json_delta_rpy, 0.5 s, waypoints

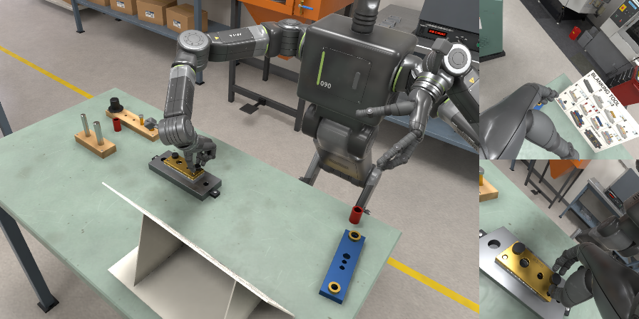R 444 -241 70, -1 0 -100, -99 -14 1, 24, tips 15 27 124, 24 66 125, 6 67 125, -10 40 66, -21 39 60. L 405 215 370, 57 -68 -47, -55 -73 40, 96, tips 15 12 123, 21 -106 124, 4 -106 125, -13 -107 122, -28 -104 102. Base. Camera 1087 369 816, -63 -45 -63, -61 79 5

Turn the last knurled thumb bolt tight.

{"right": {"position": {"x": -0.1, "y": -0.2, "z": -0.4}, "rotation": {"roll": -0.2, "pitch": -0.1, "yaw": -0.1}, "grip": 0.16, "thumb": {"thumb_x": 0.0, "thumb_y": 4.0, "thumb_z": 0.0}, "index": {"index_x": 0.0, "index_y": -5.0, "index_z": 0.0}, "middle": {"middle_x": 0.0, "middle_y": -5.0, "middle_z": 0.0}, "ring": {"ring_x": -0.1, "ring_y": 1.0, "ring_z": -0.7}, "little": {"little_x": 0.2, "little_y": 0.0, "little_z": 0.1}}, "left": {"position": {"x": -0.5, "y": -0.7, "z": 0.2}}, "base": {"forward": 0.0, "left": -0.1, "turn_left": 0.0}}
